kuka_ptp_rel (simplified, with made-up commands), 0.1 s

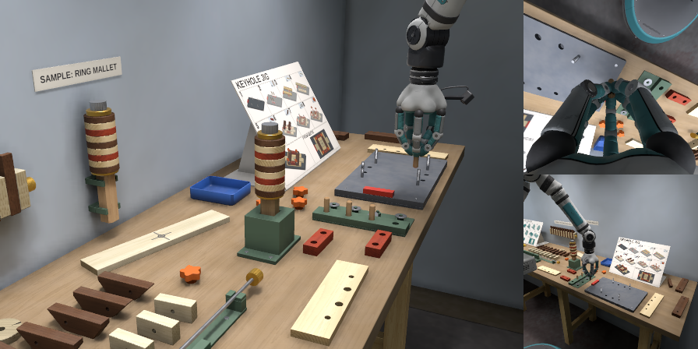R joints 38 26 121 1 33 -98, 409 -271 972, 0 1 -100, 51 86 1, 6, tips 0 -9 146, 10 -3 146, 7 10 147, -7 10 147, -10 -3 147. Torso joints 777. Base. Camera 206 933 1309, 42 -85 -32, -90 -44 -1

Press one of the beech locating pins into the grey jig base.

PTP_REL {A1 2.33, A2 2.65, A3 -3.48, A4 -0.01, A5 0.83, A6 -2.32}
GRIP(7.6)
